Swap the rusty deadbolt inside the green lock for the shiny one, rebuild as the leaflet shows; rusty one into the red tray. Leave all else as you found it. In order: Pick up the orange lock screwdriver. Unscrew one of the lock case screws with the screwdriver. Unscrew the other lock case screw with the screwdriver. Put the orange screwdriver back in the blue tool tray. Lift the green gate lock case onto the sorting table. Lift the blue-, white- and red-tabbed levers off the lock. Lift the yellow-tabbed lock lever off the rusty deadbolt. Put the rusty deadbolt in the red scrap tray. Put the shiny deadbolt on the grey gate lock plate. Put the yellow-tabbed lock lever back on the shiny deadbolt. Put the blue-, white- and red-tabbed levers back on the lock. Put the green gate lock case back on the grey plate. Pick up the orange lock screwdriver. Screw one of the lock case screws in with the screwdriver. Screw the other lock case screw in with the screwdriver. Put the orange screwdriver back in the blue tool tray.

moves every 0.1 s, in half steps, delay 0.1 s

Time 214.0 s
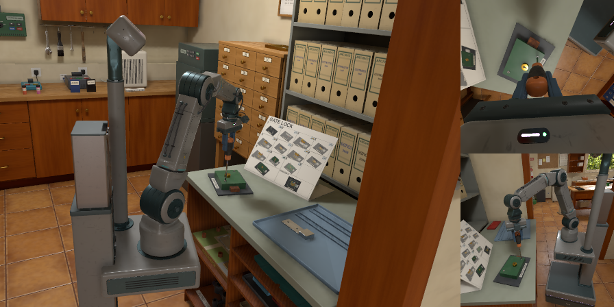C520 R507640639500600501443501418032e476561559

R500504500498376498500
R502504500498376498500
R502504498498378500500
R502504500498378498500
R500504500498378498500
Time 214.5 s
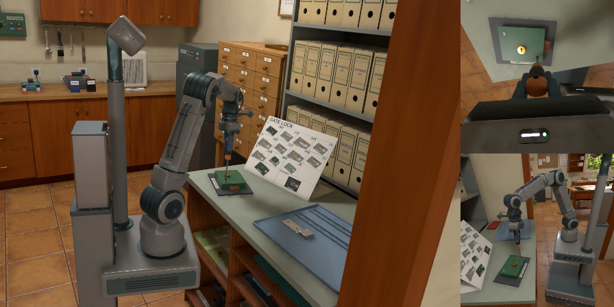C520 R507640640500600501548501412032e480562558

R500504498498376498500
R502504498500376498500
R502504498500378498500e529508493
R502504500498378498500
R502504500498376498500
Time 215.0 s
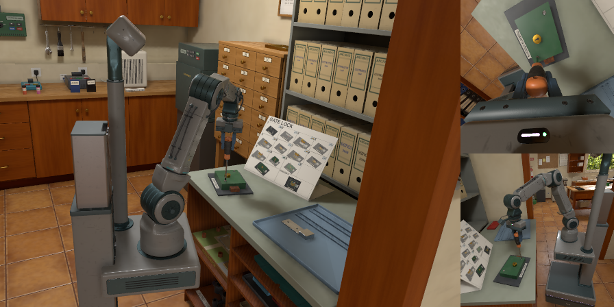C520 R507640640500600501600500503032e485563557

R502504498500376498500
R500504498500378498500
R502504498500378498500
R502504498500376498500
R502504498500376498500
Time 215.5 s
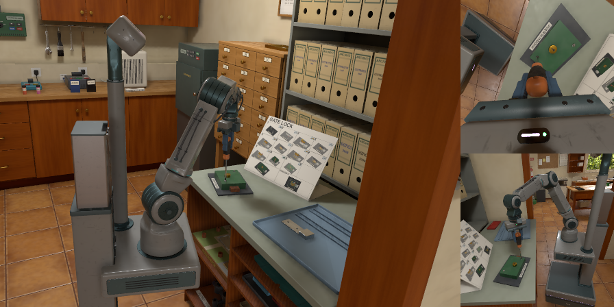C520 R507640640500600500542500591032e493565555

R502504498500378498500e543520491
R502504498500378500500
R504504497500384500500
R502504498500426500500
R502504498500470500500
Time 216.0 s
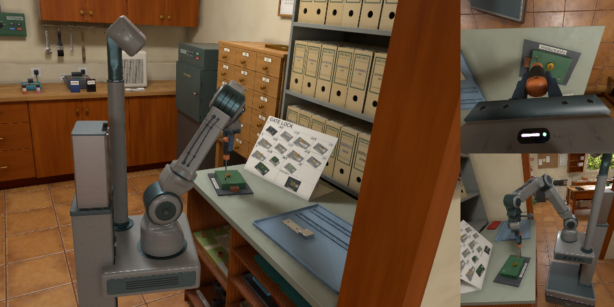C520 R507640640500600500438500579032e503570553

hold
hold
R500498500
R500492500500508500500
R500490500500548500500
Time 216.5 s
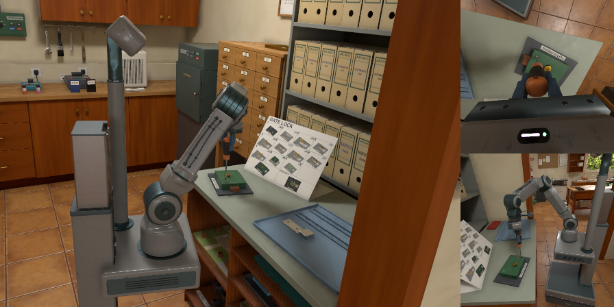C520 R507640639500600500429500570032e504571553

R500490500500592500500
R500496500498616500500
R500500500498620500500
R500500502500620500500
R500498502500620500500
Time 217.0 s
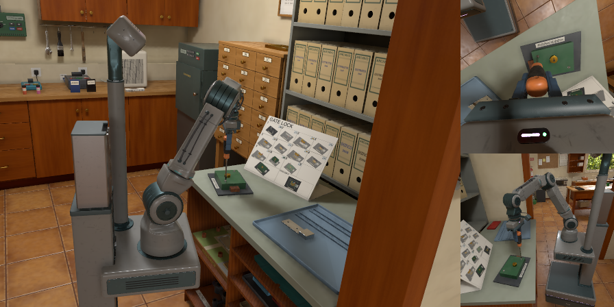C520 R507639640500600500500500600032e496566554

R502498500500620500500
R502500500500620500500
R502500500500622500500
R502498500498622500500
R500498500500620502500
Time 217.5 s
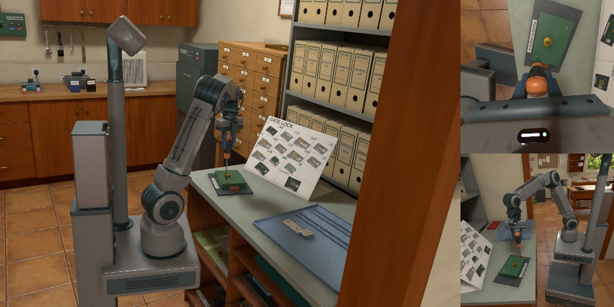C520 R507639640500600500590500544032e487563556

R500500500500620502500
R502500498500620500500
R502500498500620500500
R500500498500620500500
R500498498500620502500
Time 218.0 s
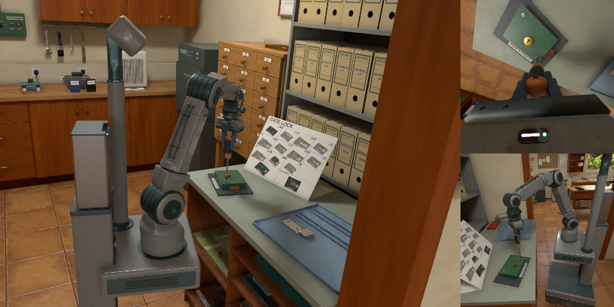C520 R507639640500600500580500440032e481562558

R500498498500620502500
R500498498500620500500
R500500498500620500500
R500500500500620500500
R500500500500622502500e494500503
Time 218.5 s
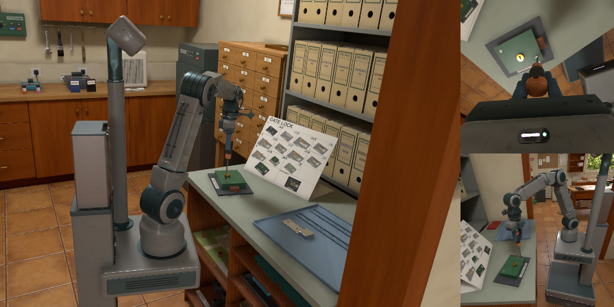C520 R507639639500600500482500402032e477561559

R498500500500614502500
R500506498500572500500
R498512500500518498500
R502510500500454500500
R502504500498406500500
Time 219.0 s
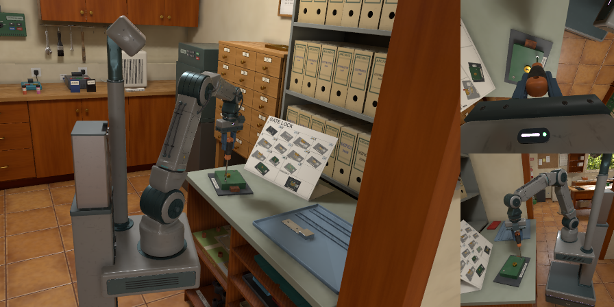C520 R507640639500600500420501440032e475561560

R502504500498384500500
R500504498500378498500
R502504498500376500500
R502504498498376500500
R500504500498378498500
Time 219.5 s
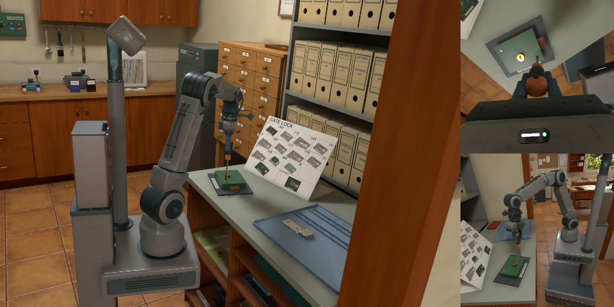C520 R507640640500600501505501400032e478561559

R500504498498378498500
R502504498498378498500
R502504500498376498500
R500504498498376498500
R500504498498378498500e529508493
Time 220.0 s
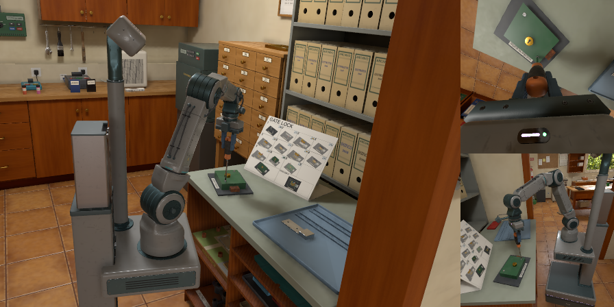C520 R507640640500600501592501460032e483562557

R502504498500378498500
R502504498500376498500
R502504498500376498500
R500504498500378498500
R502504498500378498500
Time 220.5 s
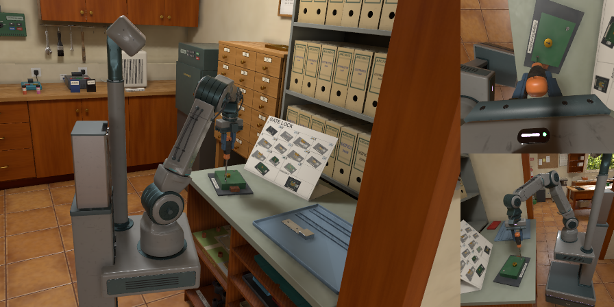C520 R507640640500600501576500565032e490564555

R500504498500378498500
R502504498500378498500
R502504498500378498500e546522494
R502504498500378500500
R502504498500384500500
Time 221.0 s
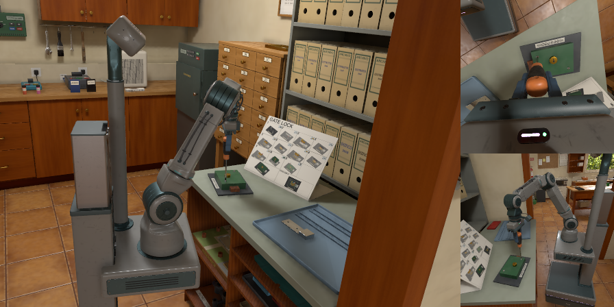C520 R507640640500600500476500597032e498568553

R500504500500426500500
R500504500500472500500
hold
hold
R500492500
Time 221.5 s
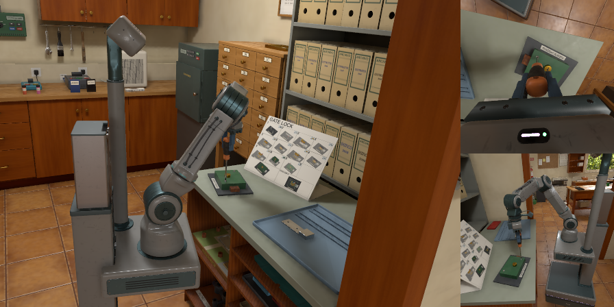C520 R507640639500600500429500571032e504571553

R500480500
R500476502500512500500
R503482504500530500500
R502490510498552500500
R502494514500570500500
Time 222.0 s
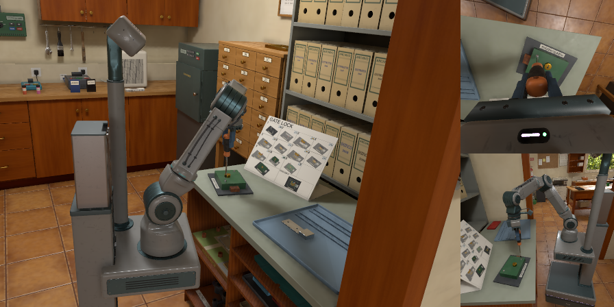C520 R507636640500600500437500578032e503570553

R503496518500588500500
R505498519500602500500
R506496521500608500500
R504496522500608500500
R503496520500608500500
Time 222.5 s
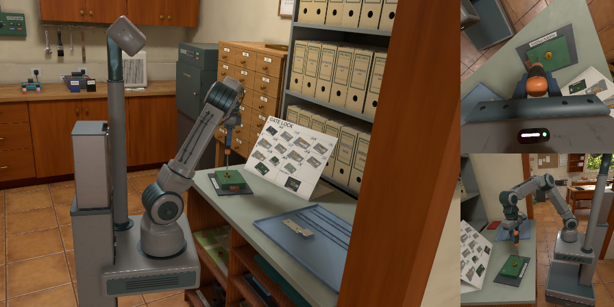C520 R508635645500600500514500599032e496568558

R503498520500610500500
R505498519500610500500
R506498521500610502500
R504500522500610502500
R504500522500610500500
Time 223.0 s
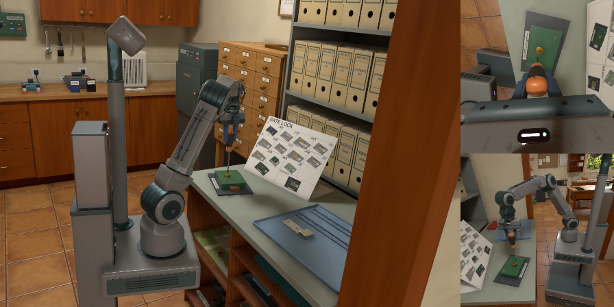C520 R509635650500600500591500541032e491568565

R503500520500610500500
R505500519500610500500e494508523
R506502521500610500500
R506502521500608502500
R504502522500608502500
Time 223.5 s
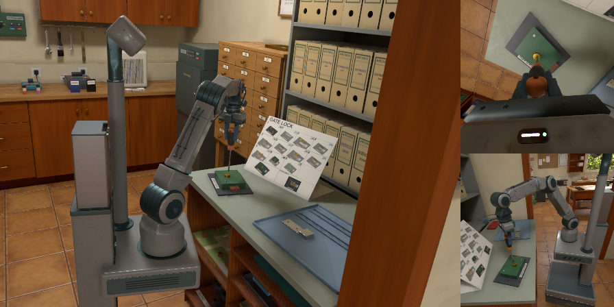C520 R510635656500600500583500444032e488570571

R503500520500610500500
R503502520500610500500
R503504520500610500500
R506504521500610500500
R506504521500610500500
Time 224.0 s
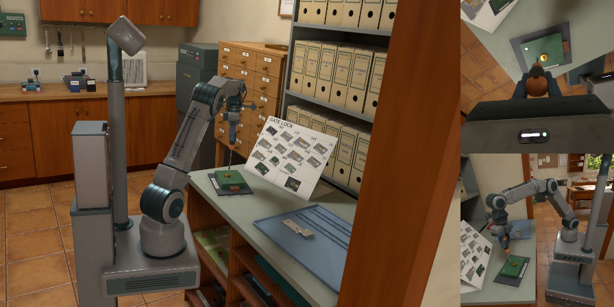C520 R511636661500600500497500400032e484573578

R504504522500610500500
R505506519500610500500
R505506519500608500500
R503504520502602500500
R503504518502588500500
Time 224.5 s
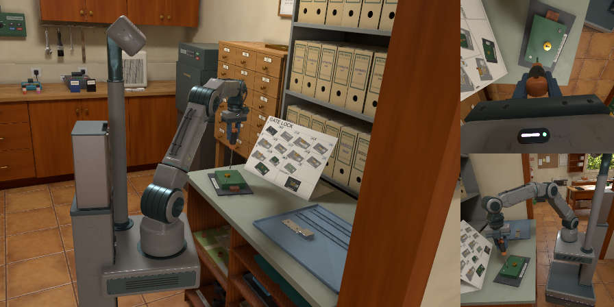C520 R513637667500600500414500449032e481577586

R502502514500572500500
R503502508500550500500
R501500506500530500500
R500498500500514500500
R500500500
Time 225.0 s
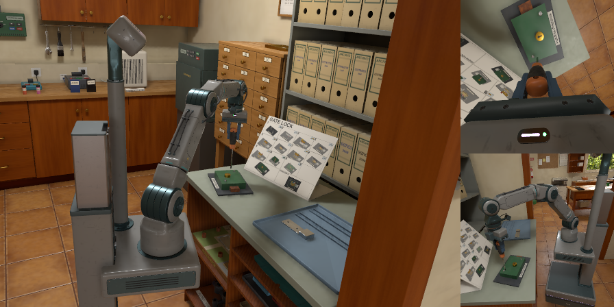C520 R513638671500600500400500505032e479580590

hold
R500500500500500500500
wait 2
R512500498
R522500498
R524506498
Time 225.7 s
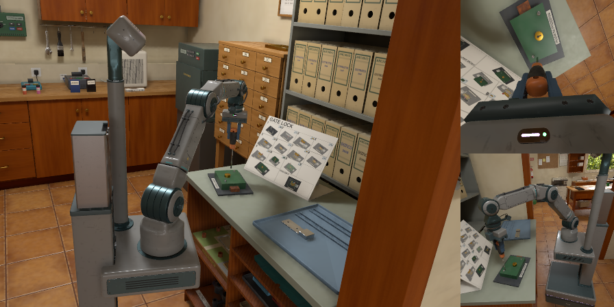C520 R514638671500600500400500507032e479580590

R516510499
R506514499
R502512500
R500506500
R500502500
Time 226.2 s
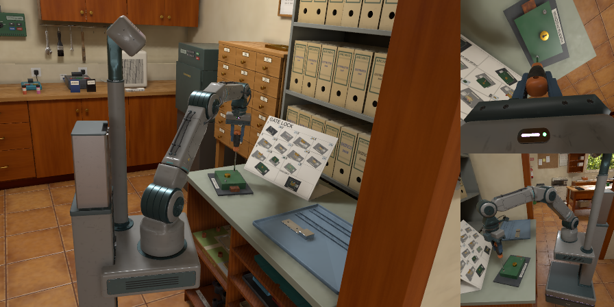C520 R517641670500600500400500507032e481581591

hold
hold
R500504500500454500500
R502506500500406500500
R502506500500384500500
R502504500500382500500e527504491
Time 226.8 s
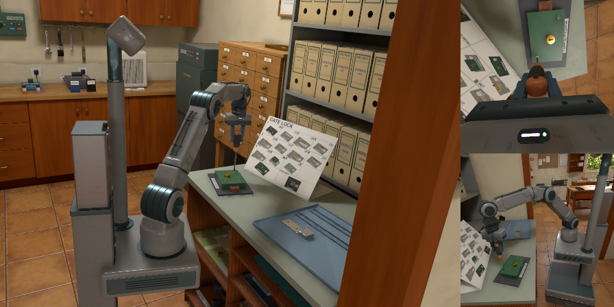C520 R518641670500600500407500464032e482581590

R502504500500382500500
R502504500500382500500
R502504500500382500500
R500504500498382498500
R502504500498382500500
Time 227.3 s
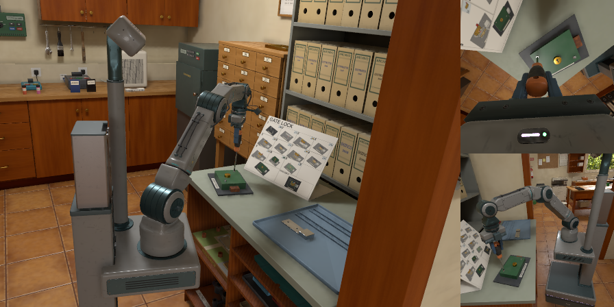C520 R518641671500600501487501401032e488582588

R502504500498382500500
R502504500500382500500
R500504500500382498500
R500504500500382498500
R502504500500382498500
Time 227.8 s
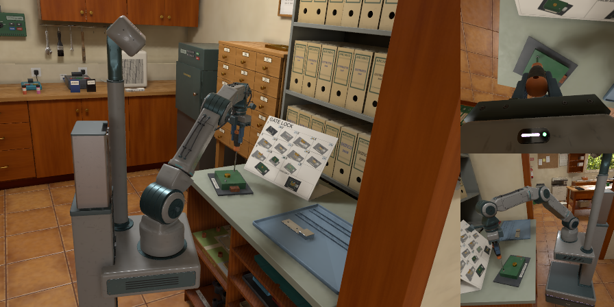C520 R517641671500600500581500442032e492584587

R502504500500382498500
R502504500500382498500e526512496
R500504500500382498500
R502504498500382500500
R502504498500382498500
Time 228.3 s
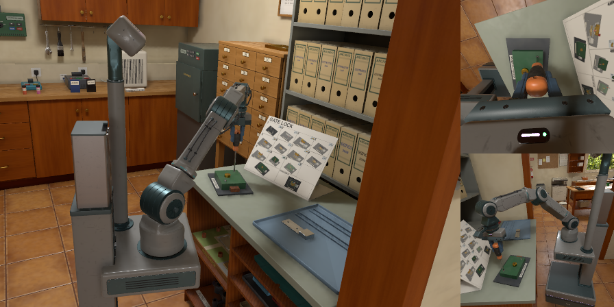C520 R517641671500600500590500544032e498586586

R500504498500382498500
R502504498500382498500
R502504498500382498500
R502504498500382500500
R502504498500382500500
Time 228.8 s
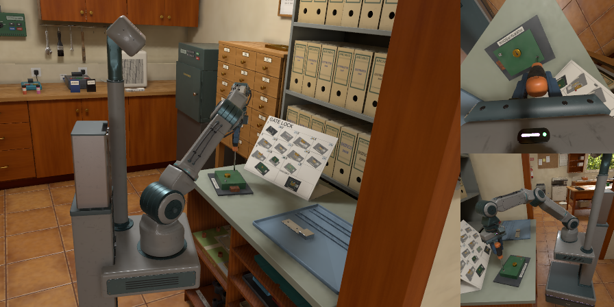C520 R517641671500600500504500600032e502588585

R502504498500382500500e524518498
R502504498500390498500
R502504500500430500500
R502504500500474500500
hold
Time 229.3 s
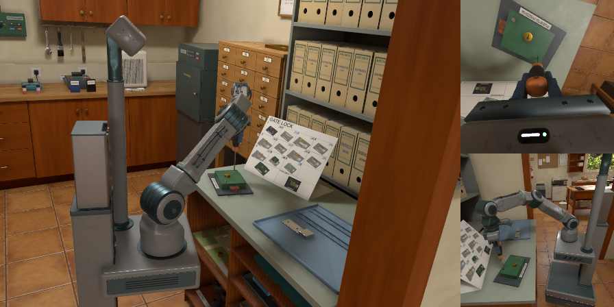C520 R517641671500600500428500569032e507592584

hold
R502498500
R502492500500508500500
R500490500500548500500
R498490500500592498500
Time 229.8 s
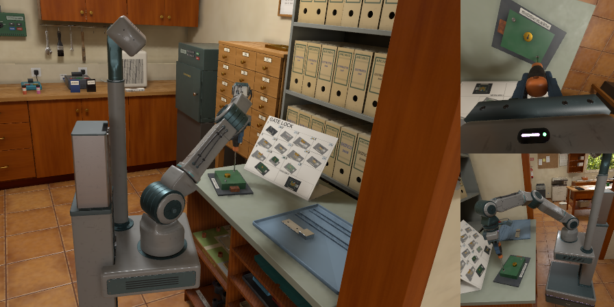C520 R518640671499600500432500573032e507592584

R498496500500616498500
R500500500500620500500
R502500500500620502500
R500500500498620502500e487494506
R500498502498620500500
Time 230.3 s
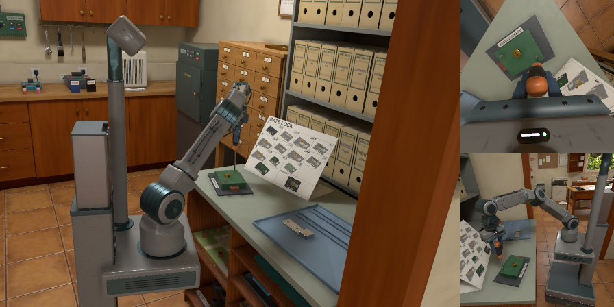C520 R517640671500600500530500595032e502588585

R500498500500620500500
R500498500500620500500
R502500500500620500500
R502500500500620500500
R502498500500620500500
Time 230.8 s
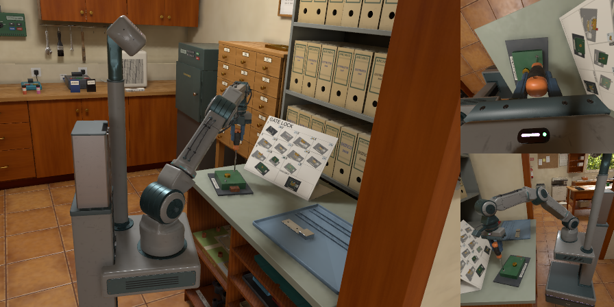C520 R518640671500600500599500516032e497585586

R502498498500622500500
R500498498500622502500e489496504
R500498498500620502500
R502500500500620500500
R500500500500620500500
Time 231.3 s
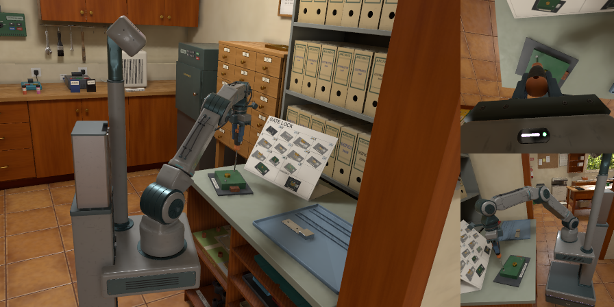C520 R518640671500600500558500418032e492584587

R500498498500620500500
R500498498500620500500
R498498498500620500500
R498500498500620500500
R500502498500612500500
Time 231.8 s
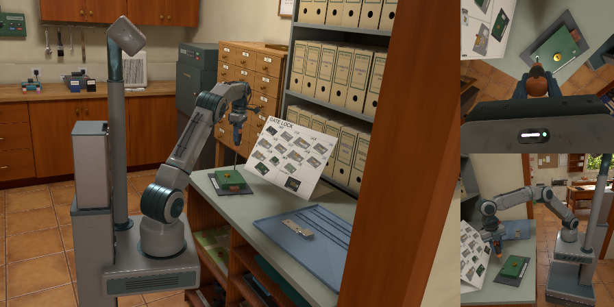C520 R518639671500600500453500412032e487582589

R500508500500572500500
R500512500500520500500
R500508498500456500500
R502504498500406500500
R502504500500382500500
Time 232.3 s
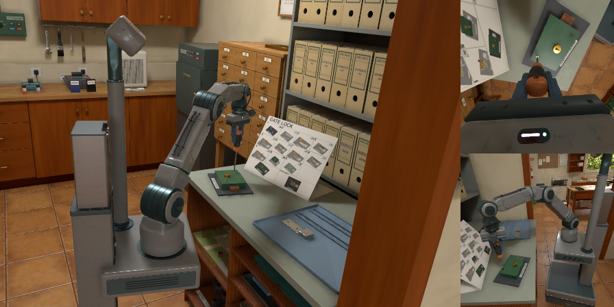C520 R518641670500600500436501423032e485582589

R502504500498378500500e528508495
R502504500498378500500
R502504500498378500500
R502504500500378500500
R500504500500376498500
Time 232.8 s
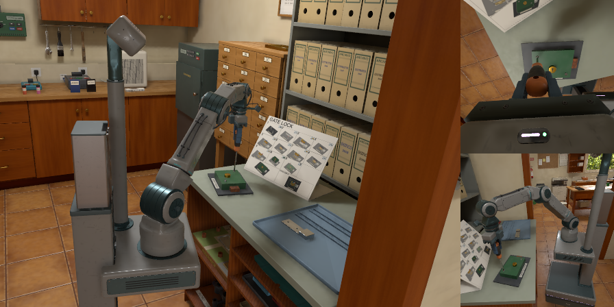C520 R518641671500600500540500408032e490583587

R500504500498376498500
R502504500498378498500
R502504500498378500500
R502504498500378500500
R500504498500378498500e525512494
